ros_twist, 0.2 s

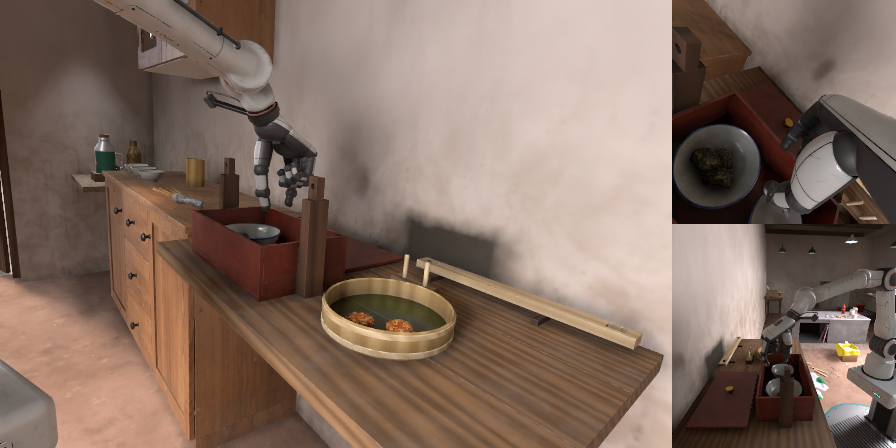R 687 -40 155, 0 1 -100, 100 -6 -1, 35, tips 21 27 177, 22 105 178, 8 61 105, -14 58 94, -30 56 85. Base. Camera -16 -585 307, 85 47 -22, 50 -86 8

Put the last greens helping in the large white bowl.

twist: {linear: {x: -0.001, y: -0.031, z: 0.007}, angular: {x: -0.04, y: -0.01, z: -0.70}}
gripper: {position: 0.033}
thumb: {thumb_x: 0.000, thumb_y: 0.014, thumb_z: 0.000}
index: {index_x: 0.000, index_y: -0.006, index_z: 0.000}
middle: {middle_x: 0.000, middle_y: 0.000, middle_z: 0.000}
ring: {ring_x: 0.000, ring_y: 0.000, ring_z: 0.000}
little: {little_x: 0.000, little_y: 0.000, little_z: 0.000}
cmd_vel: {linear: {x: 0.000, y: 0.000}, angular: {z: 0.00}}
